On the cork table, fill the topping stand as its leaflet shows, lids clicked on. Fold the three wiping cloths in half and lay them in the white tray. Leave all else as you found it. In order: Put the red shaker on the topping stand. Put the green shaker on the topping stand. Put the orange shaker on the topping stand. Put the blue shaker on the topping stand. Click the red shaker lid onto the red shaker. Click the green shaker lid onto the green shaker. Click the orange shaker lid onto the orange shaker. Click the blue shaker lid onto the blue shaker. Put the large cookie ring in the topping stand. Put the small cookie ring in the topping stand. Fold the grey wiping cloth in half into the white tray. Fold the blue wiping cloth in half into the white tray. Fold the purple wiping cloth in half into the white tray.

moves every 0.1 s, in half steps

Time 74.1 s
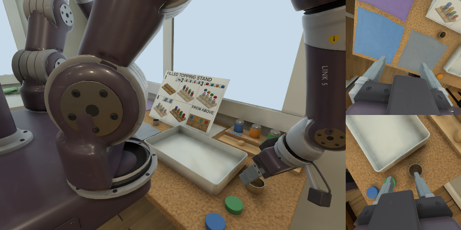C522 R555581341481587546592500539058e535470310 L421542468505600507583500444094e414444407

R453510457500466500500
R454508458500468500500
R462506467499476501500
R474504475499482501500
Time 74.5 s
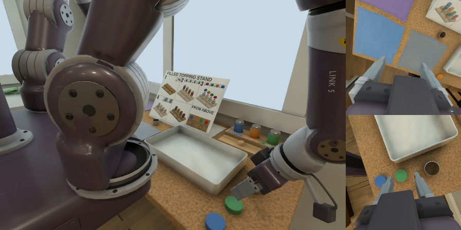C522 R546583333471587541582500558058e535470308 L421542468505600507583500444094e414444407

R485502487
R494500494
hold
hold
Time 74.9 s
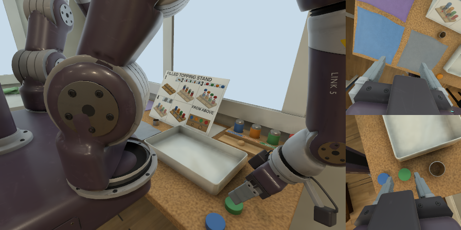C522 R544583331469587539579500561058e535470307 L421542468505600507583500444094e414444407

R497508503
R493520507
R490532510
R488538511
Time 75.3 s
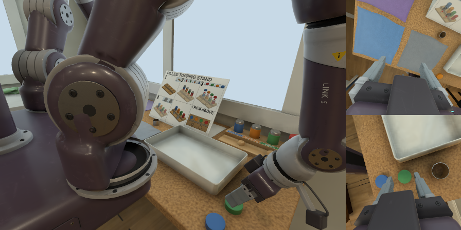C522 R543588333469587539579501561058e536473308 L421542468505600507583500444094e414444407

R488542514
R487542515
R491532511e518526510 Le500500500
R493522507501500499500
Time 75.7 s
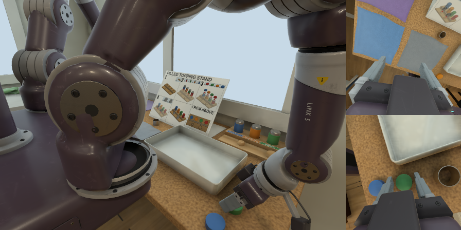C522 R541596336469587539579501561058e540480311 L421542468505600507583500444094e414444407

hold
R497502500
hold
hold
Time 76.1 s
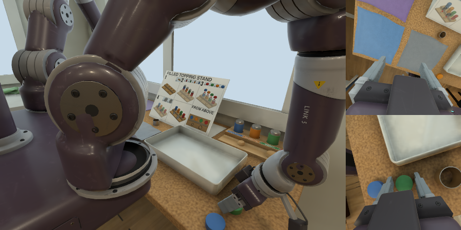C522 R541597336469587540579500561058e541481311 L421542468505600507583500444094e414444407

R499498499500500500460
R499498499500500500460
R499498499500500500460
R499498499500500500490
R499500499500500500490
R499500499500500500490
hold
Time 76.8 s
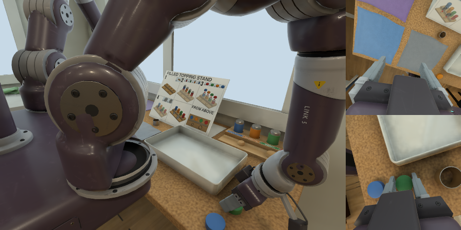C522 R541597336469587539579500561045e541481311 L421542468505600507583500444094e414444407

hold
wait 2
R500478500
R500454500
R500430500
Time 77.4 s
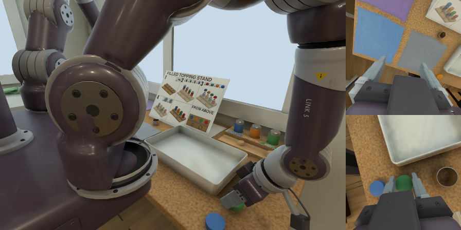C522 R541593336470587539579500561045e539477311 L422542468505600507583500444094e414444407

R500418503501502501500
R508420511501508501500
R517432523501514501500
R526456533501522501500
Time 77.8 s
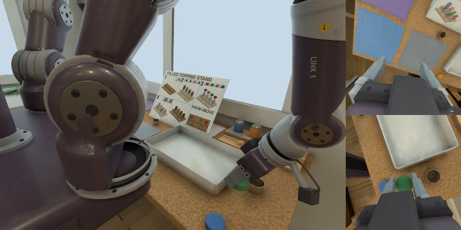C522 R543577339472587541583500556045e531465311 L421542468505600507583500444094e414444407

R536478540500528500500
R539490543500532500500
R540492542501532499500
R540492542501532499500
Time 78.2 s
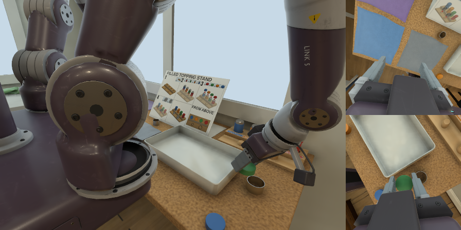C522 R551574348481587546593500538045e530464314 L422542468505600507583500444094e414444407

R539492543501532499500
R539492543501532499500
R540492542500532500500
R542492540500534500500
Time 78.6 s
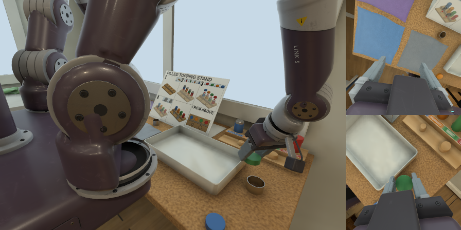C522 R559573357492587549599500516045e529464318 L421542468505600507583500444094e414444407

R540492542501534499500
R539492540501532499500
R540490542501532499500
R540492542500532497500
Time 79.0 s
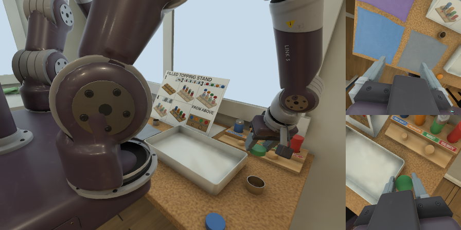C522 R567571366503587550600501493045e529465323 L421542468505600507583500444094e414444407

R540492539500532497500
R540490539500532500500
R540490539500532500500
R540492539500532497500
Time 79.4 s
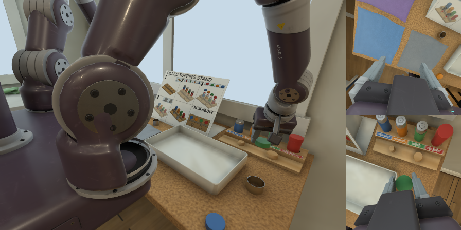C522 R576570374514587548596501470045e529465328 L421542468505600507583500444094e414444407

R542492540500532497500
R544492543501532499500
R549492548501532499500
R556492555501532499500
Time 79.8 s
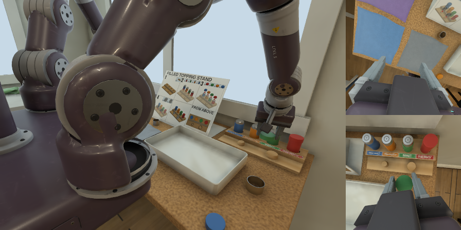C522 R585569383525587543586500449045e531467335 L421542468505600507583500444094e414444407

R561494561499532499500
R564496566500532497500
R565496568500530497500
R562504565501528499500
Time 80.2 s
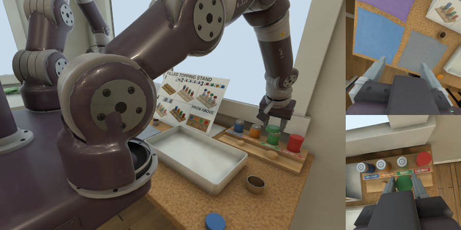C522 R598568397534587536573500432045e534475344 L421542468505600507583500443094e414444407

R560512559501522499500
R547520546503514497500
R531520529
R514512512
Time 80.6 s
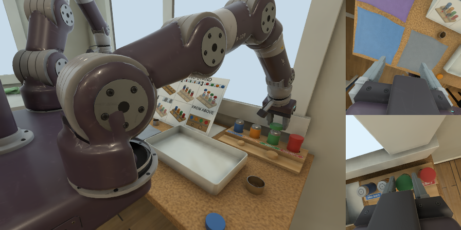C522 R608572407538587533565500424045e538488351 L421542468505600507583500443094e413444406

hold
hold
hold
R499502499
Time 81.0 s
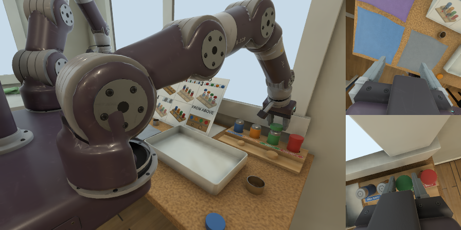C522 R608572407538586533565500424045e538489351 L421542468505600507583500444094e413444406

R499506499
R499508499497500500500
R497508497
R497508497
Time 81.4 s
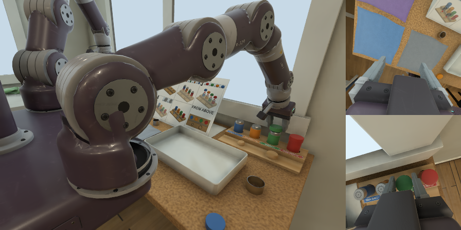C522 R608574407538587532565499424045e538491352 L421542468505600507583500444094e413444406

R497510497
R499510499
R500508497
R500506497
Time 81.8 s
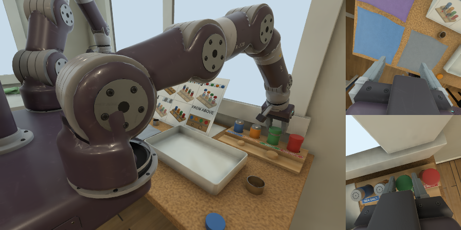C522 R608577407538587532565499424045e539492352 L421542468505600507583500444094e413444406

R499504499
R499502499
hold
hold
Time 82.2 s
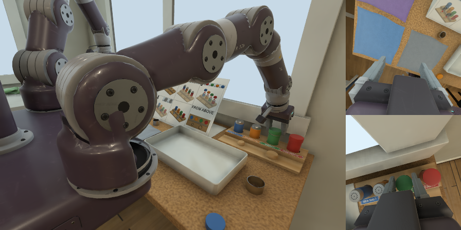C522 R608578407538587532565499424045e539493352 L421542468505600507583500444094e413444406

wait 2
R499500499
R499504499
R499506499
R500506497
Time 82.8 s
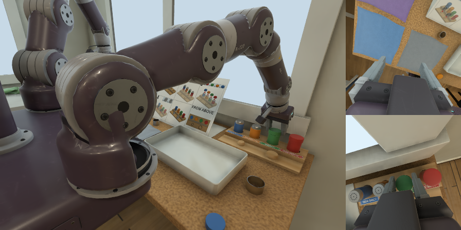C522 R608578407538587532565499424045e539493352 L421542468505600507583500444094e414444406

R499510496
R499512496
R499514499
R499518499
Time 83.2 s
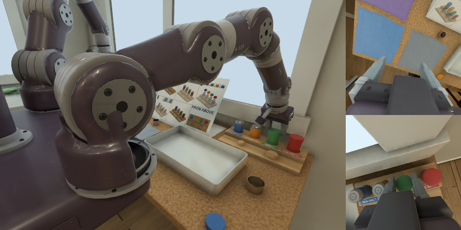C522 R608578407539586532565499424045e539493352 L421542468505600507583500444094e414444407

R500520497
R499522496
hold
hold
R500518497
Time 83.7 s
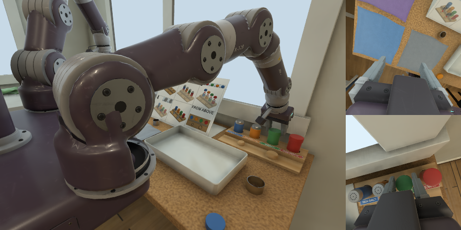C522 R608578407539586533565500424045e539494352 L421542468505600507583500444094e414444407

R500514497
R500508497
R500504497
R497500497
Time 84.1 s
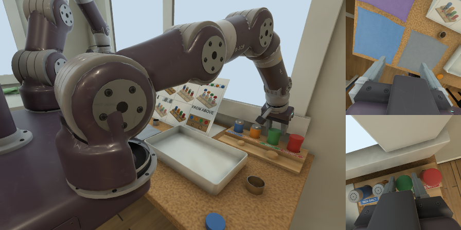C522 R608578407538587532565500424045e539493352 L421542468505600507583500444094e414444407

R497494497
R499490496
R500486497
hold
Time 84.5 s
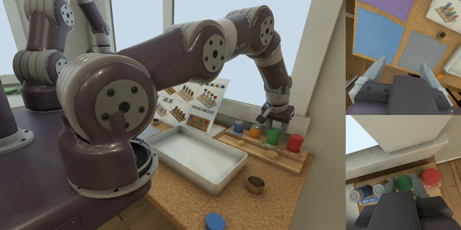C522 R608577407538587532565499424045e539492352 L421542468505600507583500443094e414444406

R499492499
hold
hold
hold
R497502497
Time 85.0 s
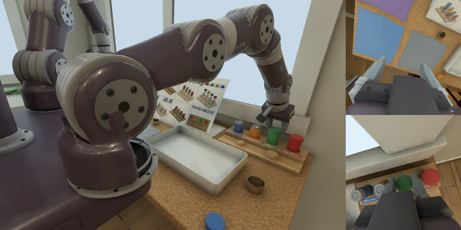C522 R608577407538587532565499424045e539492352 L421542468505600507583500444094e413444406

R497506497
R499508499
R500506497
R500502497
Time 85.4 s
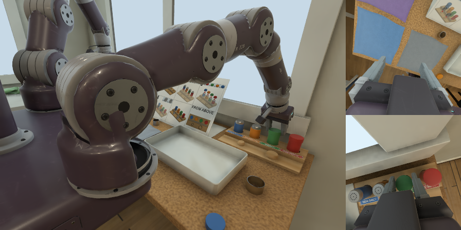C522 R608578407538587532565499424045e539493352 L421542468505600507583500444094e413444406

hold
hold
hold
R499500499500500500511
hold
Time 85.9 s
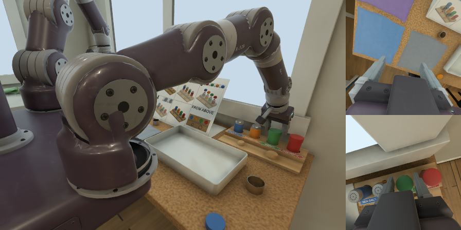C522 R608578407538587532565499424056e539493352 L421542468505600507583500444094e414444406

hold
hold
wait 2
R486484486
R469468474
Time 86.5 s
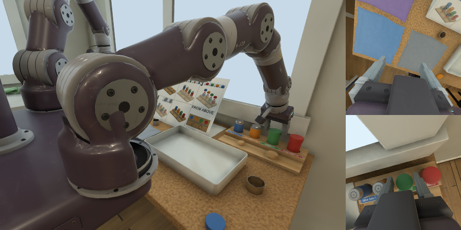C522 R607577406538587532565499424056e539491352 L422542468505600507583500444094e414444406

R450454462501496501500
R433452456501492501500
R419466462500484500500
R409486474499476501500
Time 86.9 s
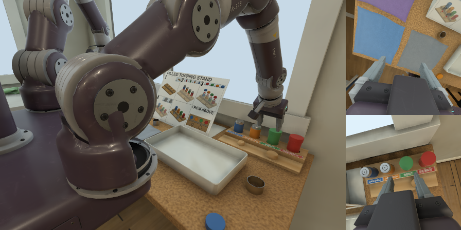C522 R592569399536586536571500430056e532474347 L421542468505600507583500444094e414444406

R404500484499470501500
R404504487500470503500
R404506484500468503500
R404506484500468503500e461486482
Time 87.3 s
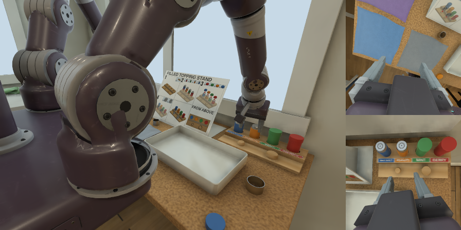C522 R573570397527586543585500447056e524468343 L421542468505600507583500444094e414444407

R403508486499468501500
R404508487499468501500
R403508488501468501500
R403508486501468501500
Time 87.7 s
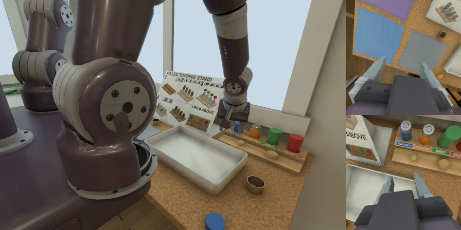C522 R554571395517586547594500466056e515466339 L421542468505600507583500444094e414445406

R401508484500468503500
R403506486499468501500
R404506487499468501500
R404506487500468503500
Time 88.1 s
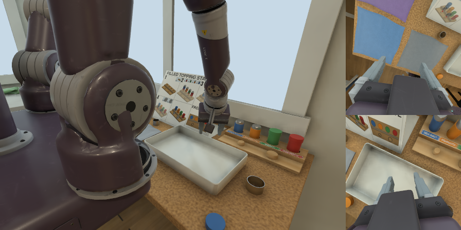C522 R534573393507587549599499488056e505466335 L421542468505600507583500444094e414445406

R403506486500468503500
R403506486501466501500
R404506484501466501500e469498491
R404506484500468503500e476490504 Le500498503
